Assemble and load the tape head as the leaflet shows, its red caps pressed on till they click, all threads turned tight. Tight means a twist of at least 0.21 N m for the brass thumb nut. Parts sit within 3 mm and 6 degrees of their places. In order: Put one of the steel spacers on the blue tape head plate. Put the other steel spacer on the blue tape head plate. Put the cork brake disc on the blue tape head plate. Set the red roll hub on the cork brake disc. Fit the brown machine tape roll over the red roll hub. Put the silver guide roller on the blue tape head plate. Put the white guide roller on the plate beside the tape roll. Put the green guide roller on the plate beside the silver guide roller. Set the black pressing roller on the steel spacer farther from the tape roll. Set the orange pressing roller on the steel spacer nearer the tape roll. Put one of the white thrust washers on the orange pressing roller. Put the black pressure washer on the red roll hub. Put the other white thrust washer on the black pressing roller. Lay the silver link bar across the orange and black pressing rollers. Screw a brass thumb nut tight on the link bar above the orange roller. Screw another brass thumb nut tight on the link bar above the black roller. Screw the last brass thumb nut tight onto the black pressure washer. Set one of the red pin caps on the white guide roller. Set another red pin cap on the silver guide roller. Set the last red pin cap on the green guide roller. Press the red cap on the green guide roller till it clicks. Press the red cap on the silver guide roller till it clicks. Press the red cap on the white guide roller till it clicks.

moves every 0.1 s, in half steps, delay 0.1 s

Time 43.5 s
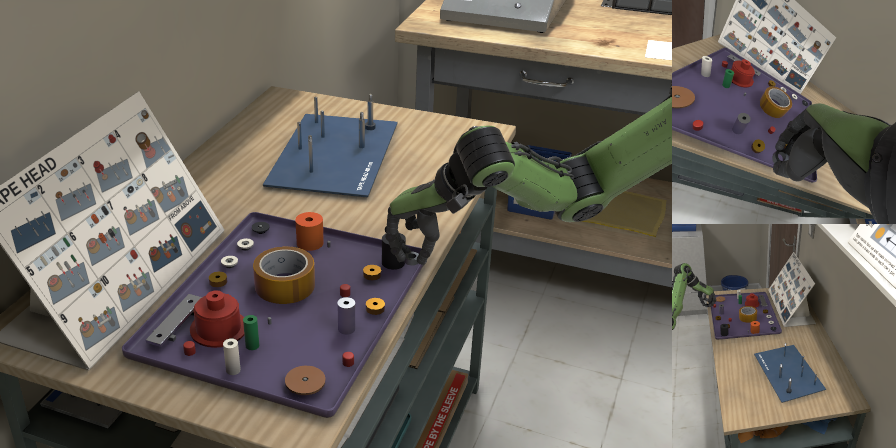C532 R534701556500600500419500559016t514530625i524561625m506562625r490543556e605689580

R499500496 B483501471
B492500487
R496502495 B499500489
B501500475
R499500503 B501500456
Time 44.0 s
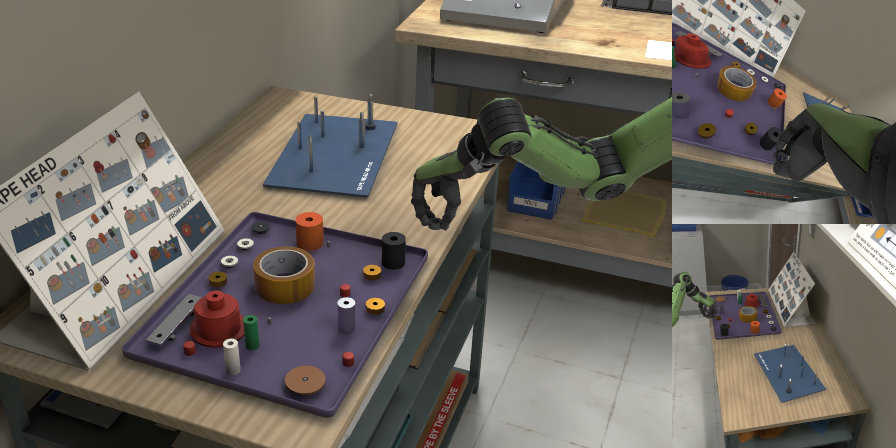C532 R540701571500600500425500566016t514530625i524561625m506562625r490543556e613689590

B500500444
B500500441
R502500499 B499500448
B500500462
B500500482
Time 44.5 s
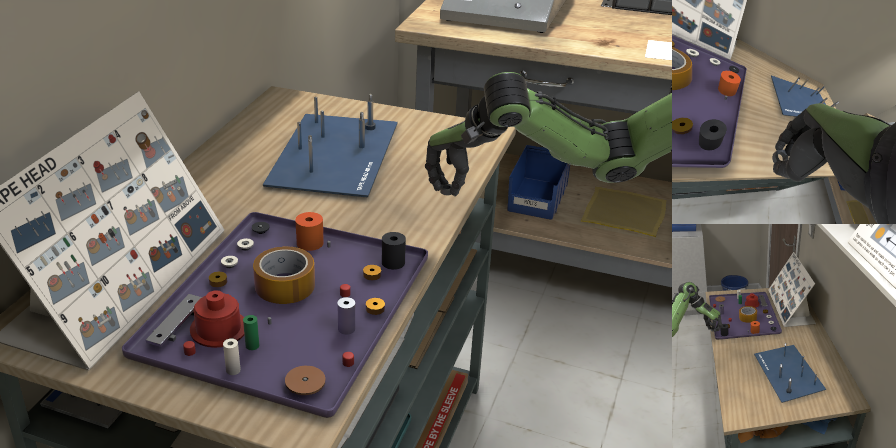C532 R549701600500600500438500578016t514530625i524561625m506562625r490543556e625689606

R499500498 B502500493
R499500496500498500500 B505500491
B510500480
R499500503500500500500 B515500469
B519500460
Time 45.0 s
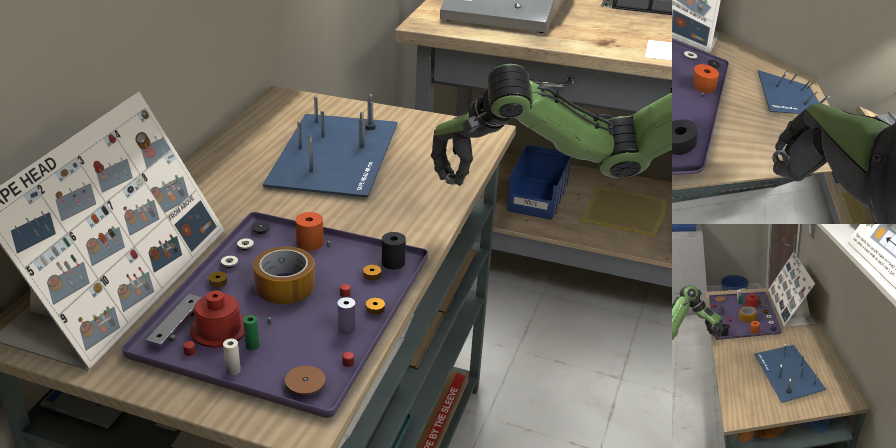C532 R551700608500600500442500581016t514530625i524561625m506562625r490543556e626689609

B523499451
R500500500 B527499443
B530499438
R501500502500500500500 B532498432
B535498425
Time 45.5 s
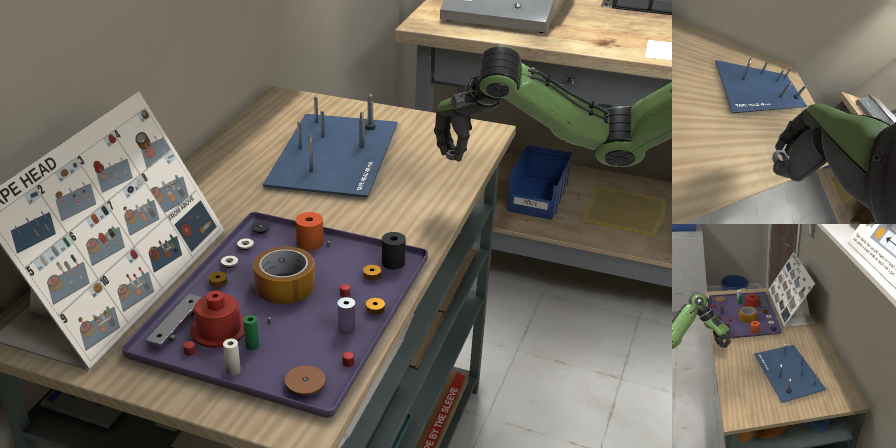C532 R554701634500600500459500591016t514530625i524561625m506562625r490543556e630689621

B537497422
B538497420
B539497418
B539497419
B539497418
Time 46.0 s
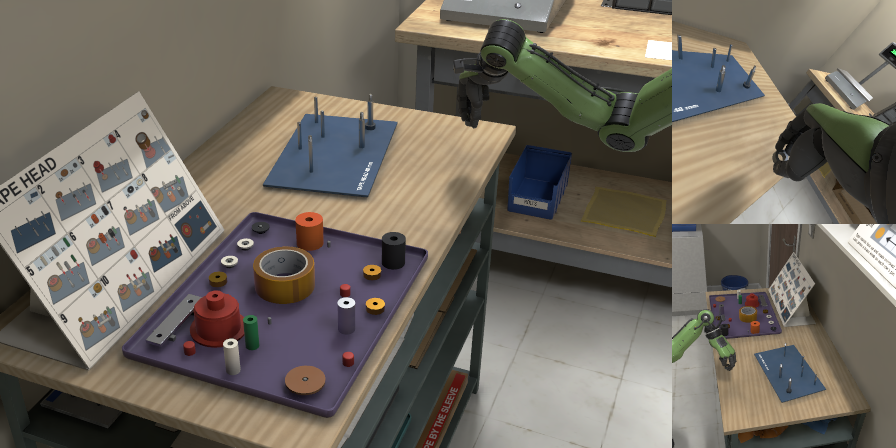C532 R570700670500600500488500599016t514530625i524561625m506562625r490543556e638689636

B538497420
B537497424
B535497428
B533498434
B530498440
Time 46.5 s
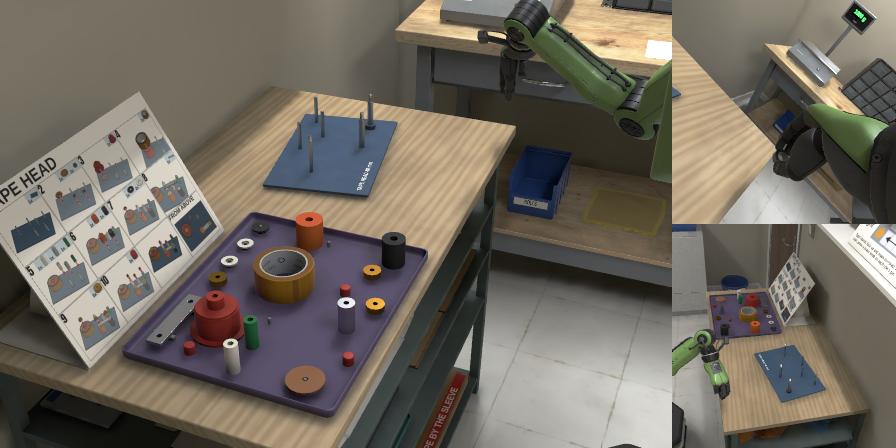C532 R595701700500600500517500599016t514530625i524561625m506562625r490543556e650689648

R500500500 B526498446
B522498453
B518499463
R499498498 B514499472
B510499480
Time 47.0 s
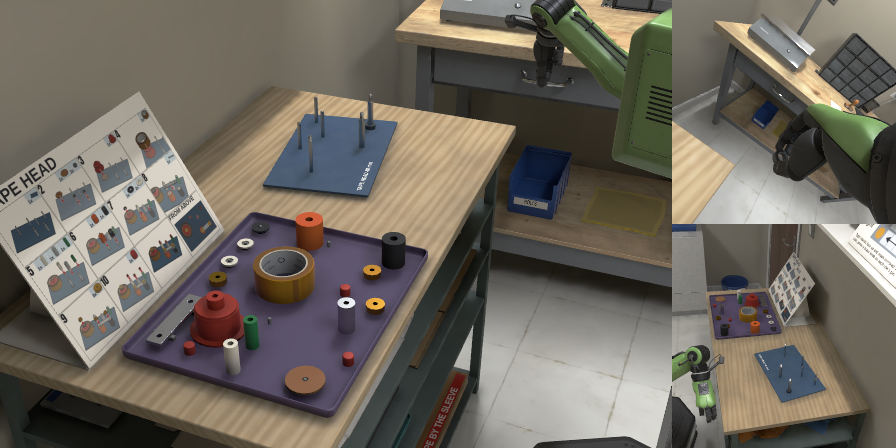C532 R615701715500600500535500594016t514530625i524561625m506562625r490543556e658689652

B506499489
R499498498
hold
hold
hold
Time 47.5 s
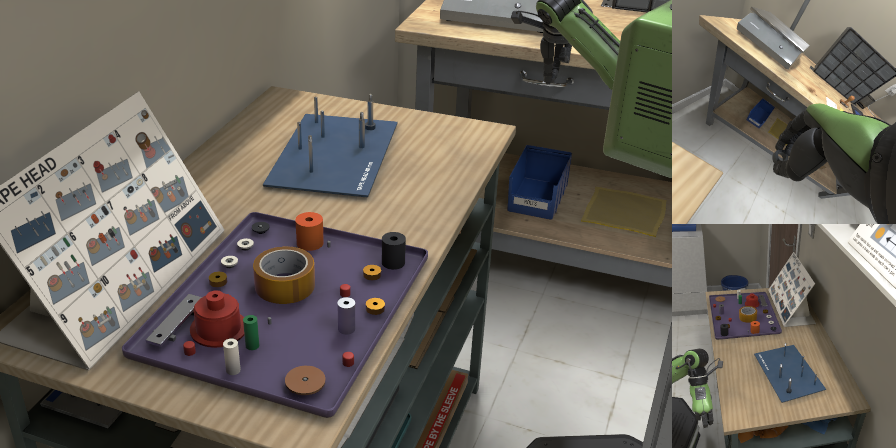C532 R617700716500600500537500593016t514530625i524561625m506562625r490543556e658689653

hold
R493494498500496500500 B500500500
R485488495500492500500
R470488490500482500500
R454492486500474500500
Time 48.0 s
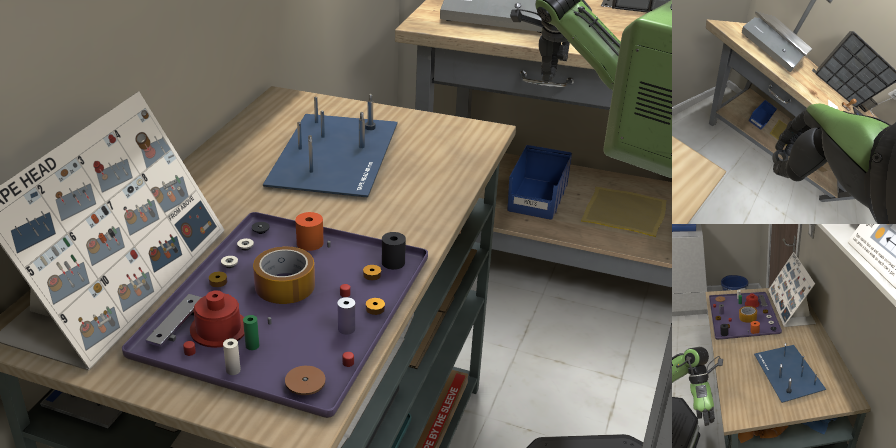C532 R612699715500600500527500596016t514530625i524561625m506562625r490543556e656690653

R444494484500468500500
R437496482500464500500
R432496482500464500500
R431498482500464500500
R428498481500464500500
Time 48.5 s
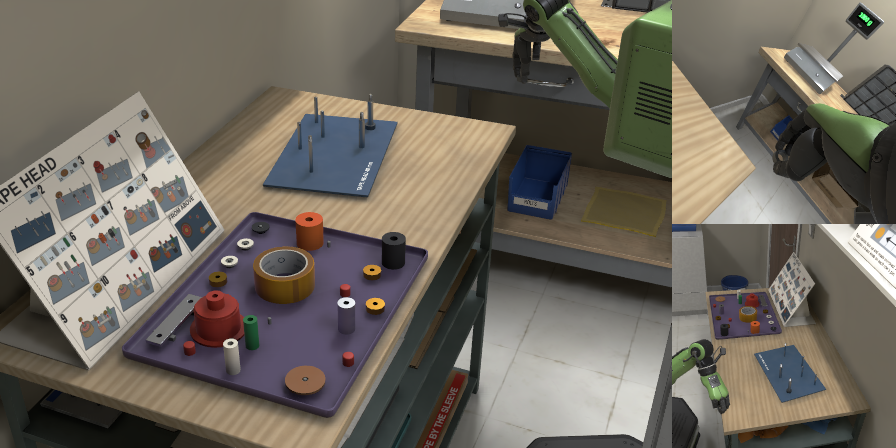C532 R595698710500600500495500600016t514530625i524561625m506562625r490543556e645692650

R427498478500464500500
R422498477501464502500
R419498476501464502500
R415500476500464500500
R412498475500464500500
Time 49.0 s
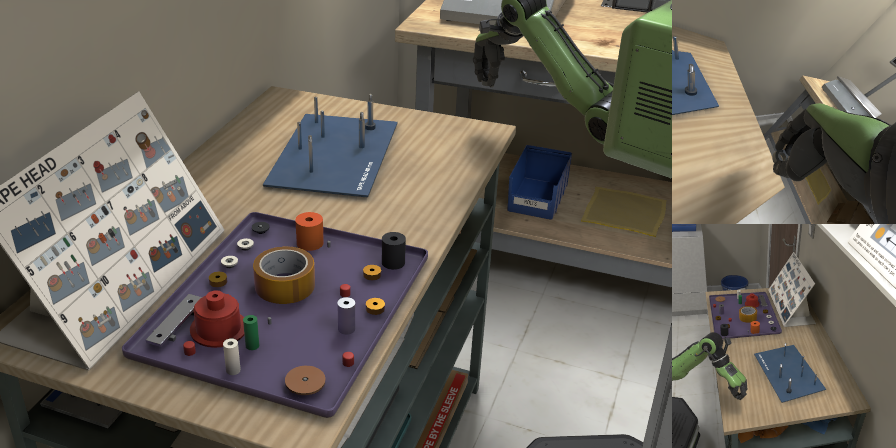C532 R574697704500600500461500592016t514530625i524561625m506562625r490543556e630693645

R410500473500464500500
R405500473501466502500
R400500471501466502500
R398500470500466500500
R396500470500466500500
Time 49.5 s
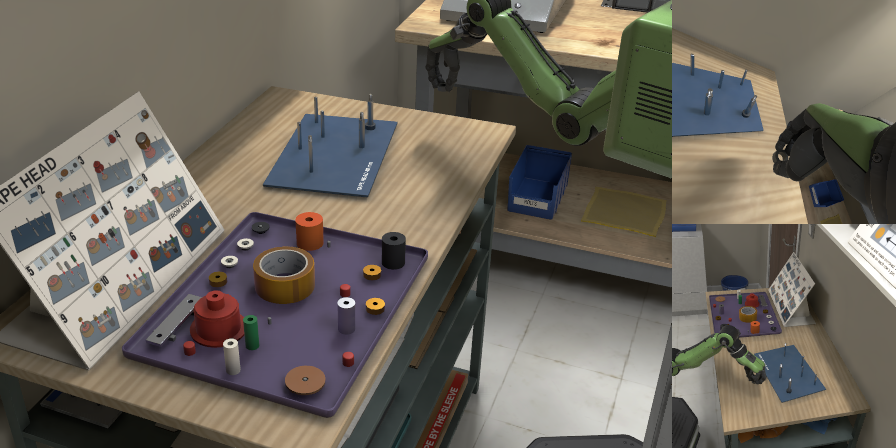C532 R548698697500600500434500575016t514530625i524561625m506562625r490543556e612688639

R396500470501468502500
R397500468501470502500
R399502469500474500500
R407502472500478500500
R419502476501482502500
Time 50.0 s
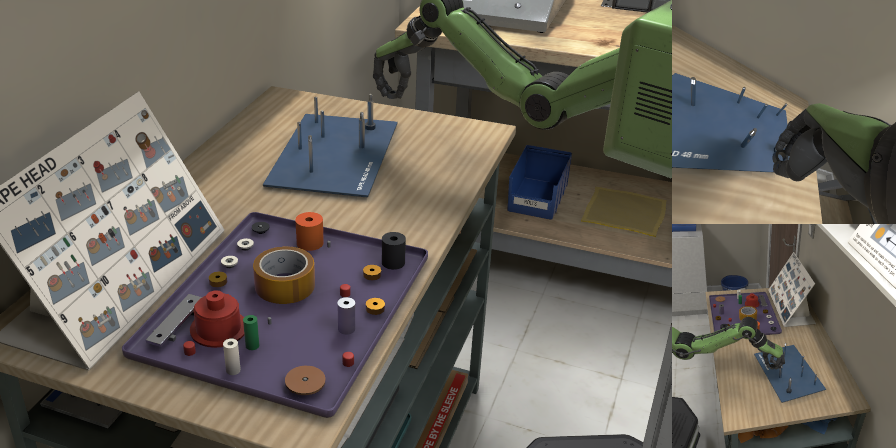C532 R523698691501600500418501557016t514530625i524561625m506562625r490543556e596677636

R439502481501488502500
R455502485501492502500
R470502490501494502500
R483502494
R490502497
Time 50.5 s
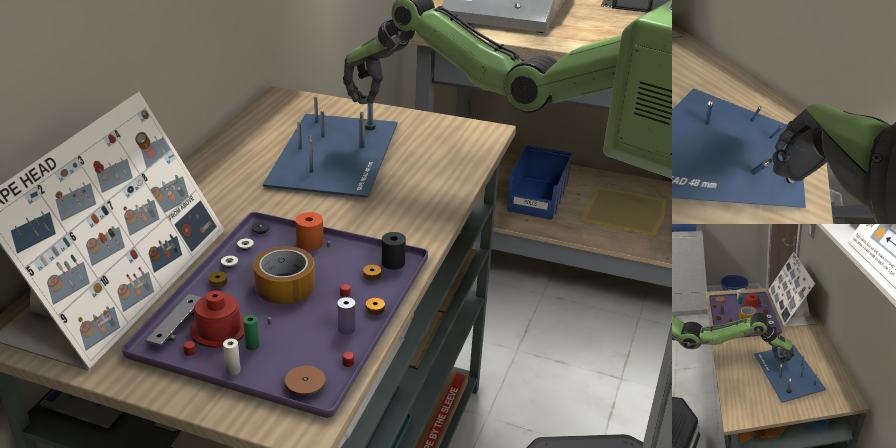C532 R512699687500600500414500551016t514530625i524561625m506562625r490543556e590670635

hold
hold
hold
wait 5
R501508497
R501516497499500498500
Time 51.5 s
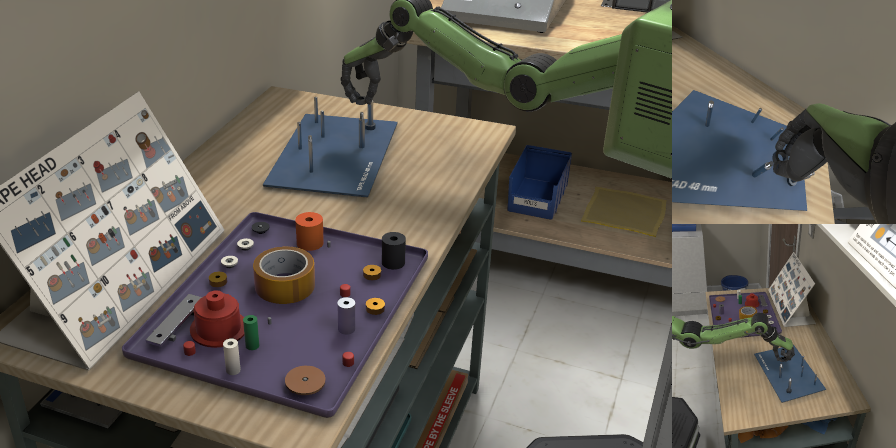C532 R511699687500600500414500551016t514530625i524561625m506562625r490543556e590670635

R501520497
R500518500
R500514500
R500506500
hold
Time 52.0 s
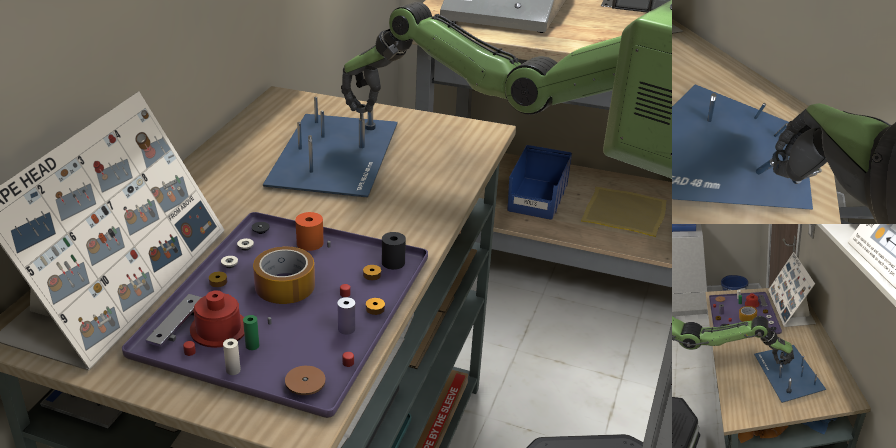C532 R512704687500600500414500551016t514530625i524561625m506562625r490543556e591671635

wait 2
R500502500
R500506500
R500510500
R500512500
R499512498t502514496i498490496
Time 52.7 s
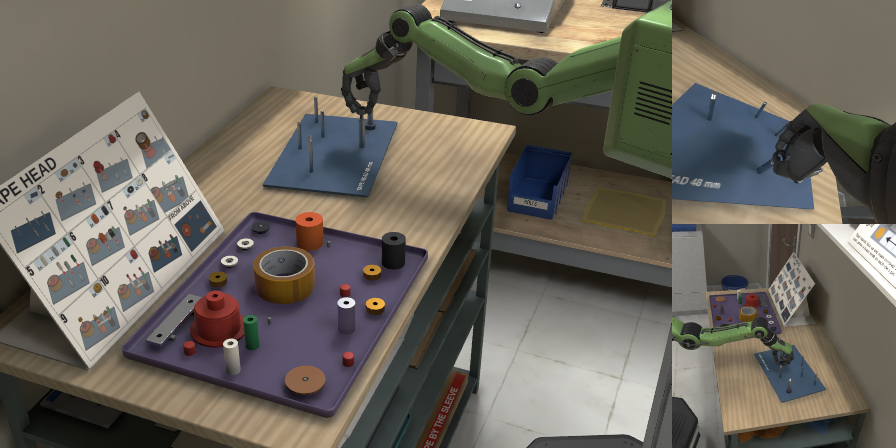C532 R512705687500600500414500551016t514530625i524561625m506562625r490543556e591672634

R499512498
R500510500
R500512500
R500510500
R500508500
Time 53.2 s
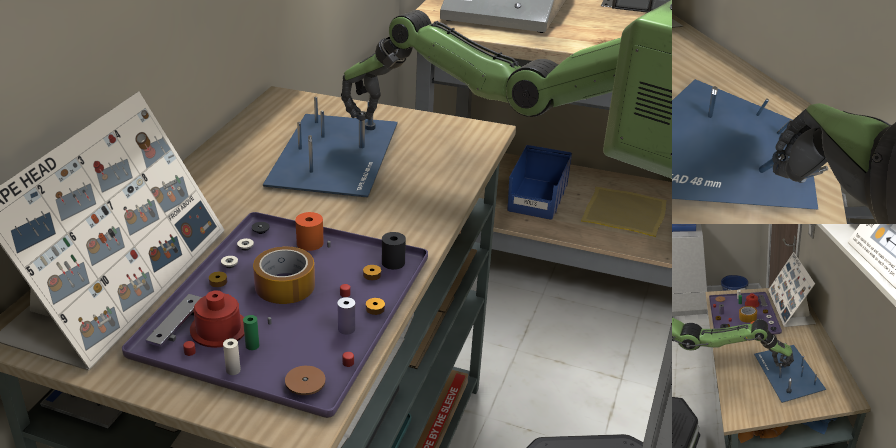C532 R512708687500600500414500551016t514530625i523560625m506561625r490543556e591672634

R500504500
hold
hold
R502506499
R502516499
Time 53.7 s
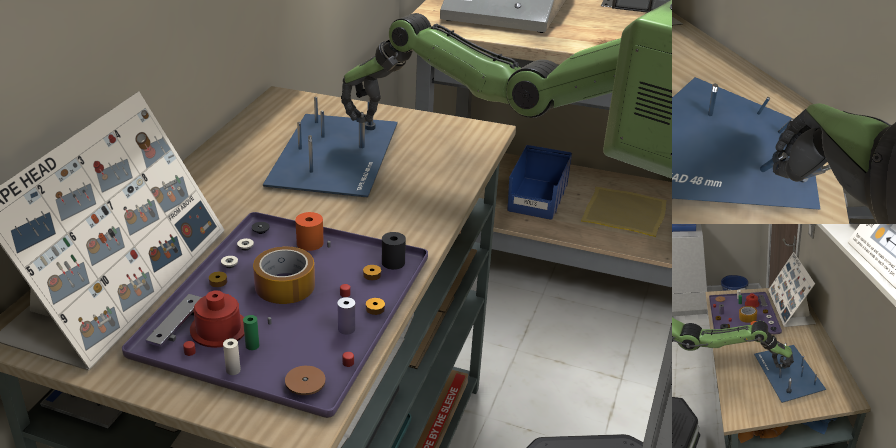C532 R512710687500600500414500551016t514530625i523560625m506561625r490543556e592673634

R500526500
R500534500
R500538500
R500542500
R500538500
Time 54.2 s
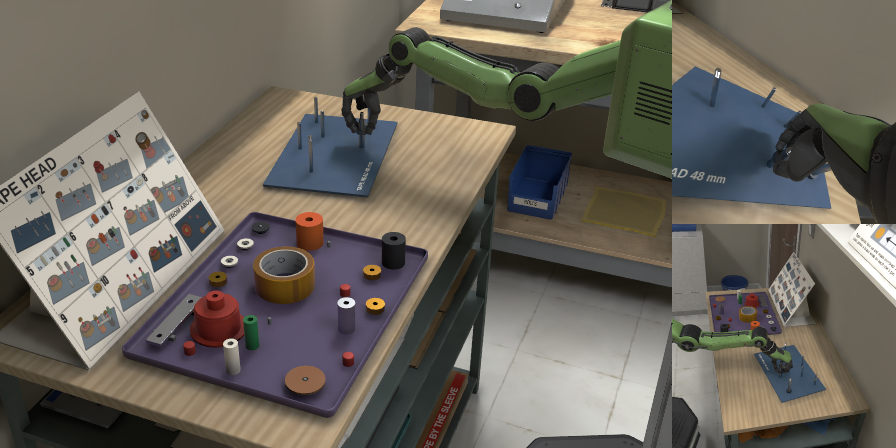C532 R512719687501600500414501551016t514530625i523560625m506561625r490543556e592674634

R500532500
R500522500
R500514500
R500508500t501515496i499491498
hold
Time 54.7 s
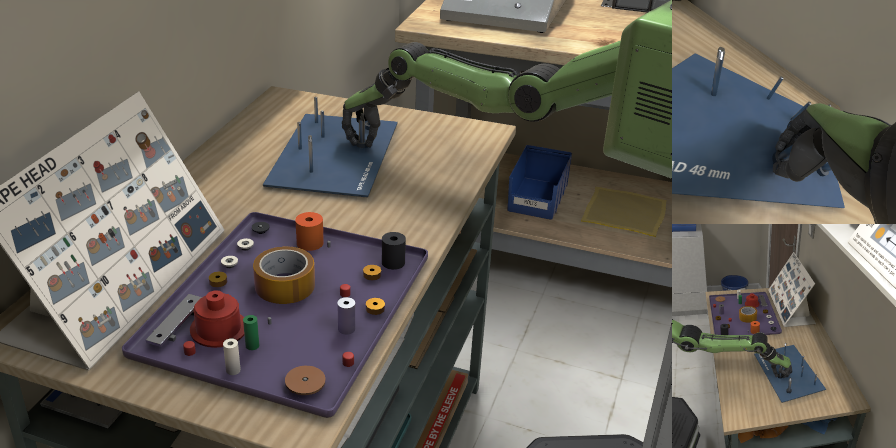C532 R512725687501600500414501551016t514530625i523560625m506561625r490543556e593674634

hold
hold
R500500500t500511497i499493497m500495498
R500502500t500504499i499498499m500498499
Rt500499500i500501500m500501500
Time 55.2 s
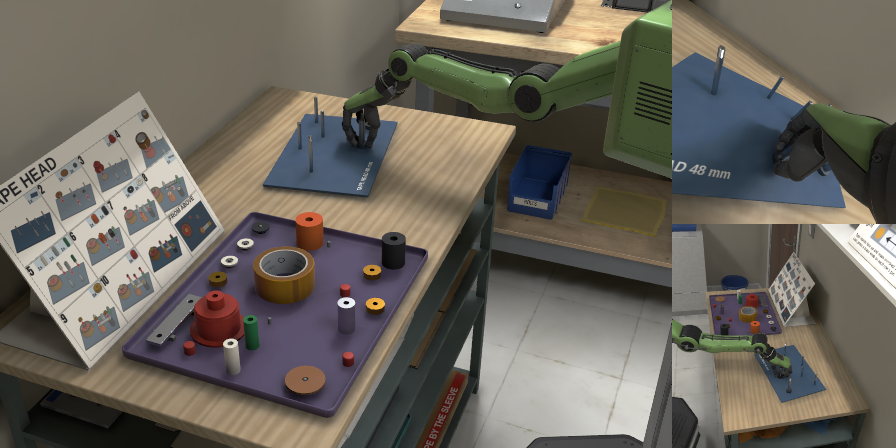C532 R512725687501600500414501551017t514529625i524560625m506561625r490543556e593674634

R500496500t500498500i500502500m500502500
R500486500t500497500i500503500m500503500
R500476500t500496500i500504500m500504500
R499462498t501495500i500509500m500507500r500498504
R499446498i500507500r500497506
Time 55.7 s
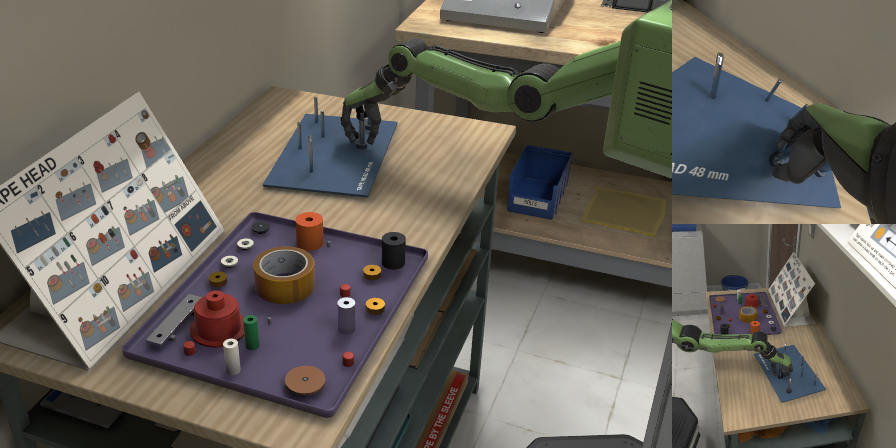C532 R512720687500600500414500551028t514524625i524566626m506567625r490542557e592674634

R500434500r500497507
R500430500r500499506
R500438500
R500452500
R500470500t500501500
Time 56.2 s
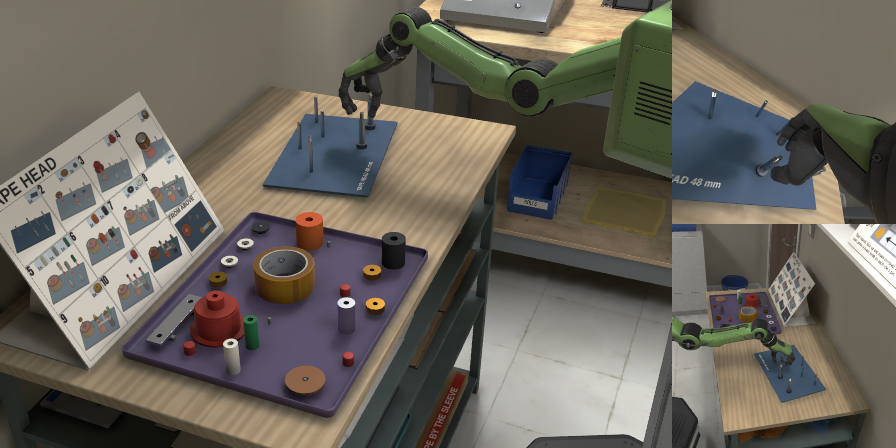C532 R512703687500600500414500551034t515522625i524571626m506571625r490540565e591671635

R500482500r500500501
hold
hold
hold
R509496501t500492500i500507500m500508500
R523492504500502500500t500484500i500515500m500516500
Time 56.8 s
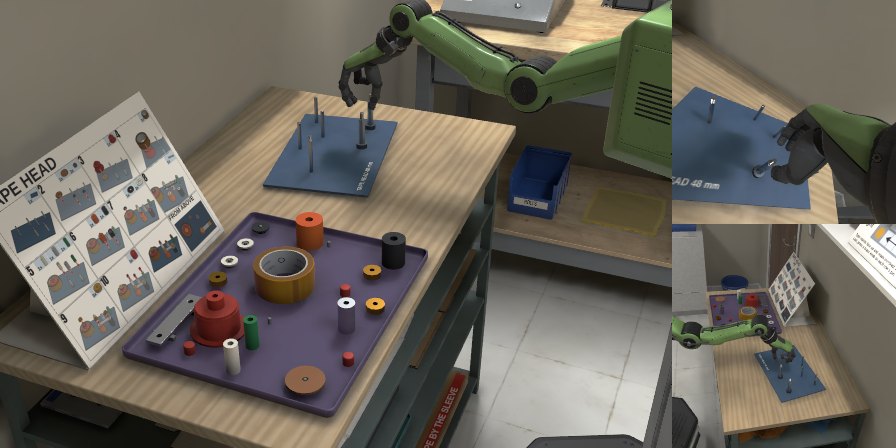C532 R512701687500600500414500551033t515523625i524571626m506571625r490540566e591671635

R542494507500506500500i500514500
R556494510500510500500
R576494513500516500500
R595496516500520500500
R605498516499524498500
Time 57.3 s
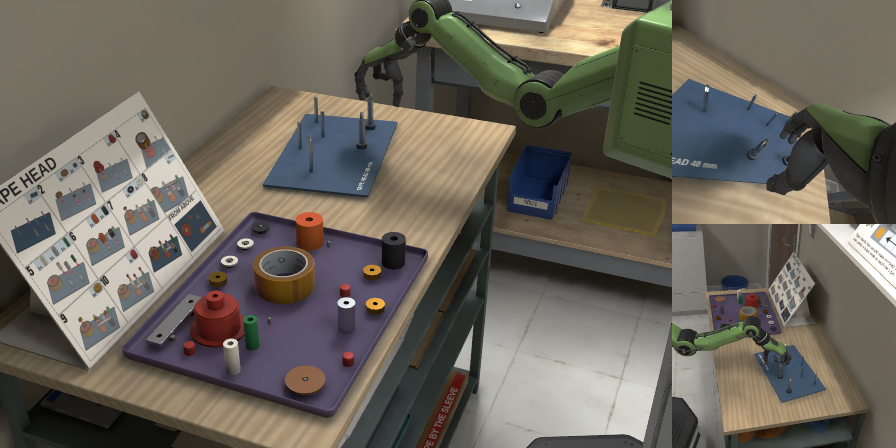C532 R527700689500600500419500559064t515507625i524586626m506586625r490540566e600683634

R609498519499528498500
R610500521499530498500
R610500521499532498500
R610502521499536498500
R607502520500536500500
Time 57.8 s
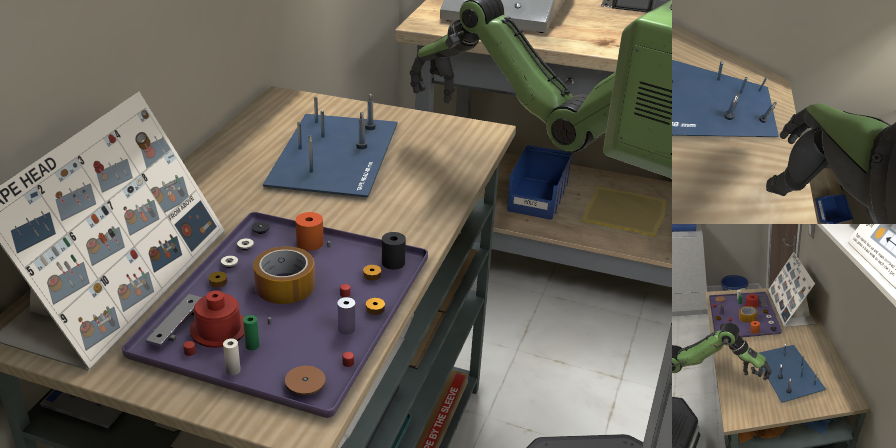C532 R559699695500600500441500580064t515507625i524586626m506586625r490540566e619694637

R595504516499534498500
R581504515499530498500
R563504512499524498500
R544504508499518498500
R528502506500512500500
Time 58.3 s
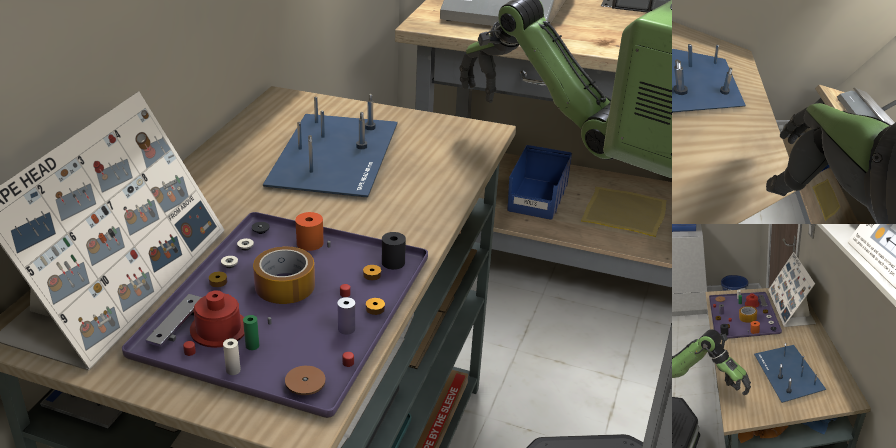C532 R577700697500600500461500592064t515507625i524586626m506586625r490540566e633697640

R517504504500506500500
hold
R503500501
R500498500500500500500
hold
R500500500
hold
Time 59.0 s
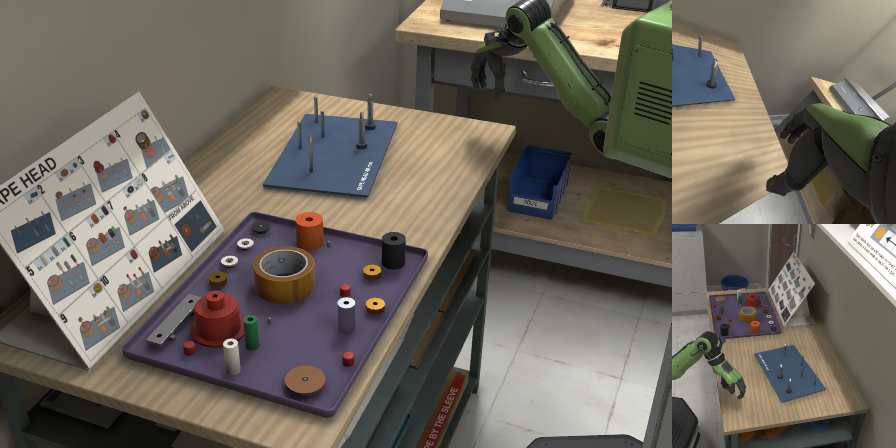C532 R580701698500600500466500594064t515507625i524586626m506586625r490540566e635698641

B500500502
B500500506
B500500513
B500500521
B500500528
B500500534
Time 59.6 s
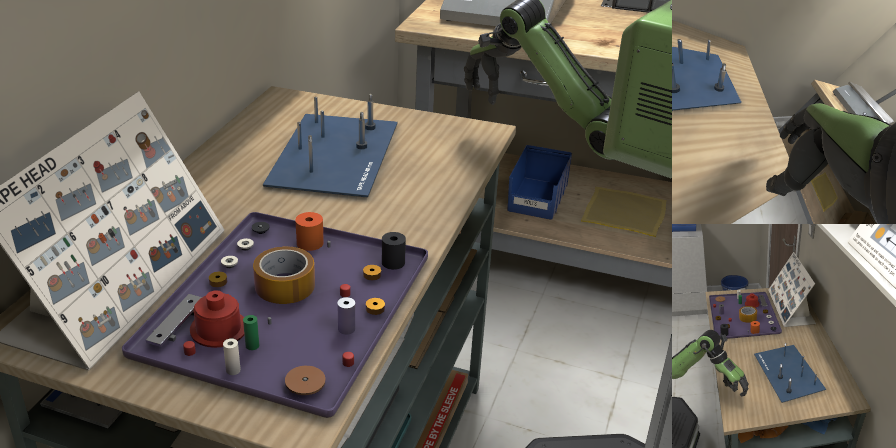C532 R574701695500600500461500592064t515507625i524586626m506586625r490540566e630698640

B500500540
R497500499 B500500546
B500500552
B500500558
B500500562
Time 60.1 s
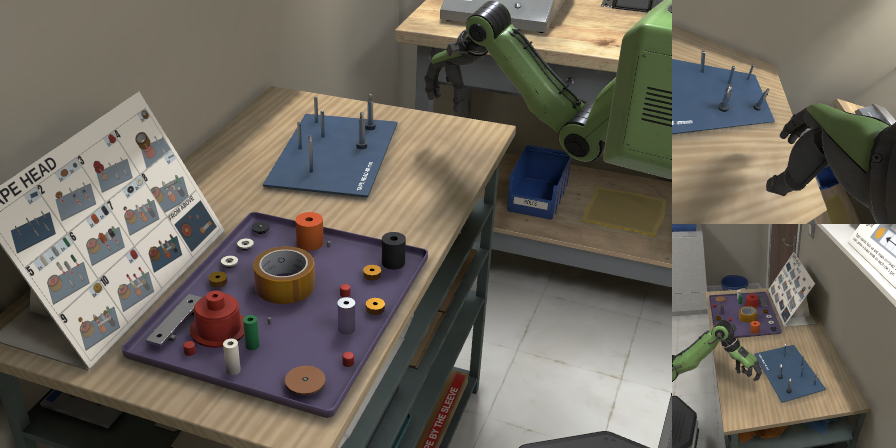C532 R547701681500600500444500583064t515507625i524586626m506586625r490540566e614698638

B500500566
B500500570
B500500575
R499498498 B500500578
B500500581
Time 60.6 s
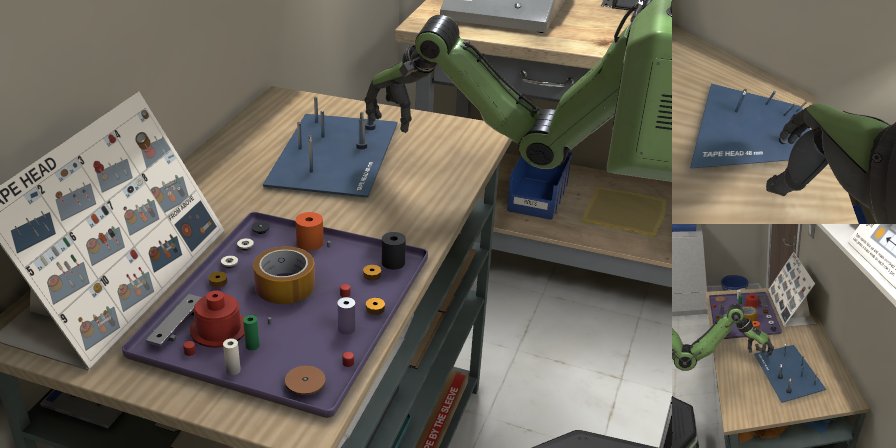C532 R515701652500600500424501565064t515507625i524586626m506586625r490540566e591698629

B500500583
B500500585
R499500498 B500500585
B500500585
B500500586
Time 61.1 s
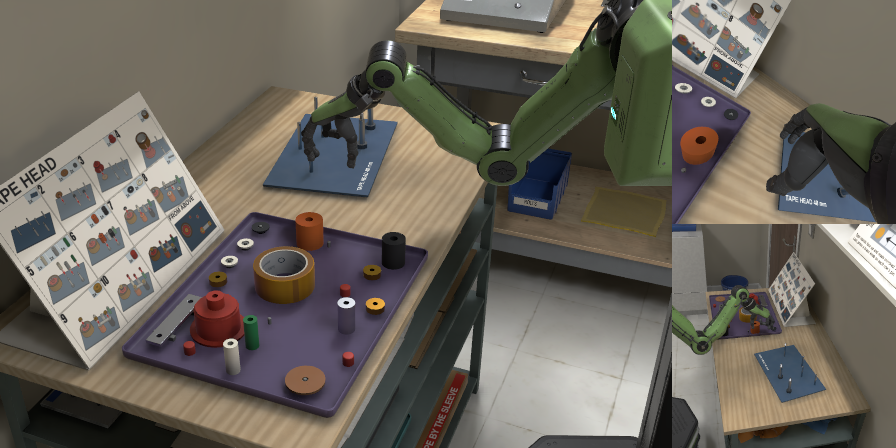C532 R492701614500600500409501541064t515507625i524586626m506586625r490540566e569698611

B500500585
B500500583
B500500581
B500500579
B500500576
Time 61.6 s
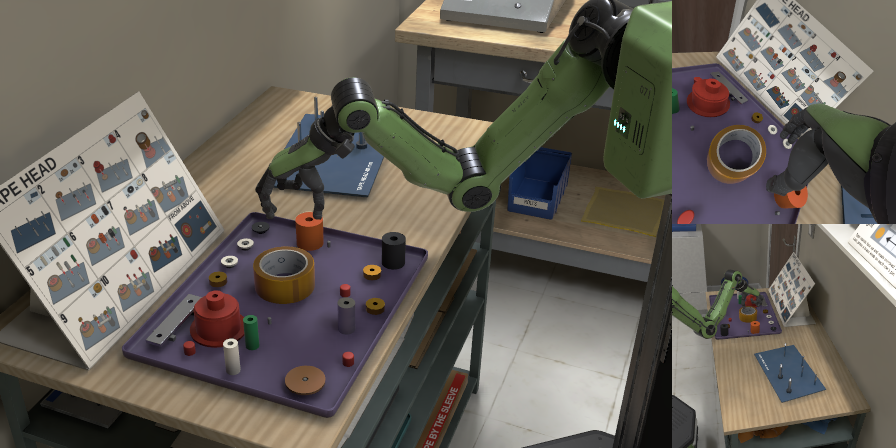C532 R479701566501600500401501511064t515507625i524586626m506586625r490540566e554698588

B500500572
B500500568
B500500563
R501500502 B500500559
B500500554
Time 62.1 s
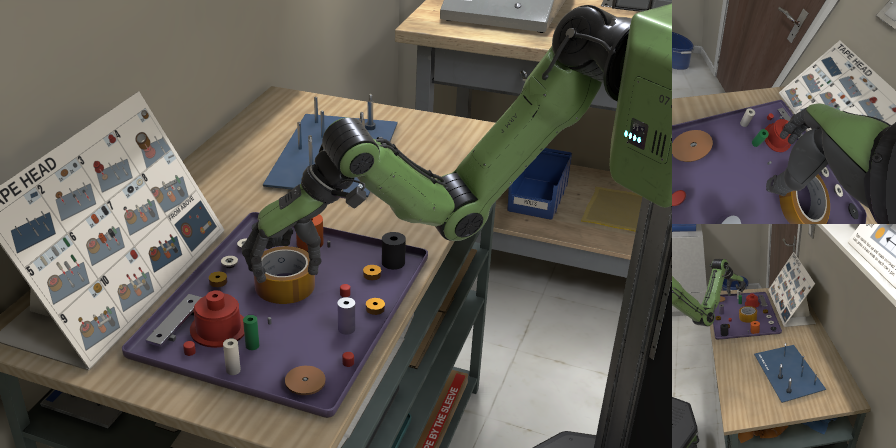C532 R480701526501600500401501485064t515507625i524586626m506586625r490540566e547698566

B500500548
B500500541
B500500535
B500500529
R500500500 B500500522
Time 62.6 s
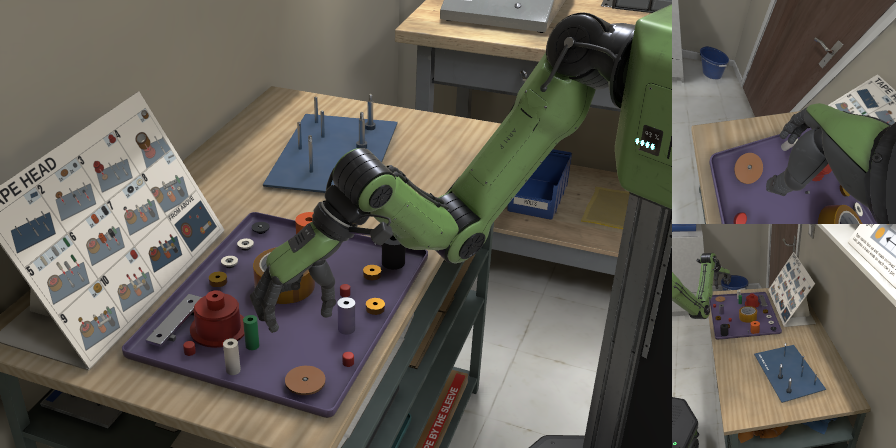C532 R486701501500600500405500470064t515507625i524586626m506586625r490540566e546698553

B500500515
R501500502 B500500509
hold
hold
hold
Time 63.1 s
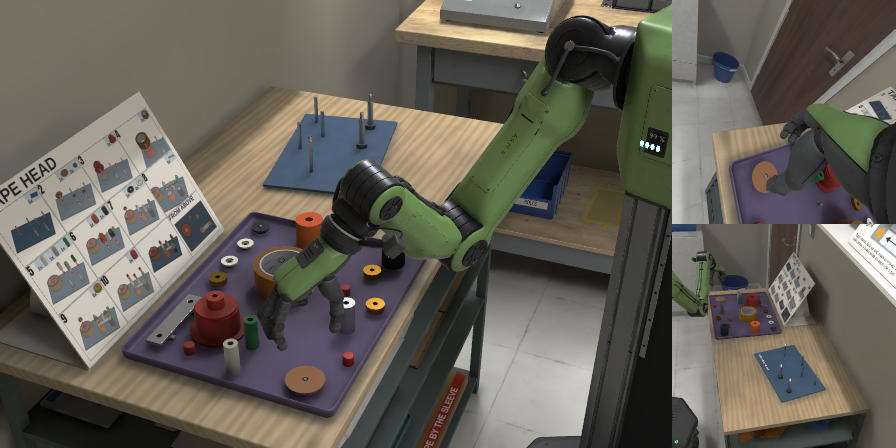C532 R488701495500600500406500466064t515507625i524586626m506586625r490540566e546698550

R496502510500504500500
R492506518500508500500
R492526518500508500500
R495548515
R497556510500502500500
